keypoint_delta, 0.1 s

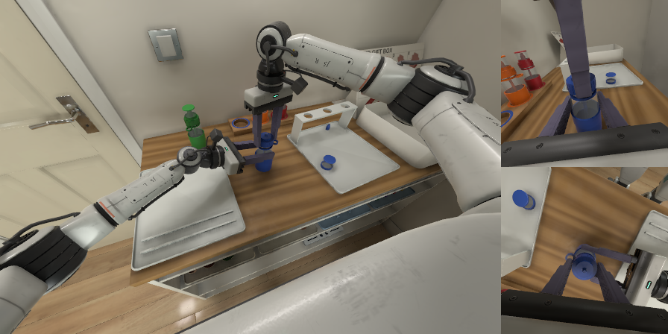R 49 348 429, 0 100 0, -83 0 -56, 56. L 52 398 431, 85 27 46, 48 0 -88, 57. Base. Head -20 49. Camera 1343, 0 75 66, 100 0 0

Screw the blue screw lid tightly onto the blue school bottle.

R500500500491500494509500506 L500500500496500508505500491 B500500500
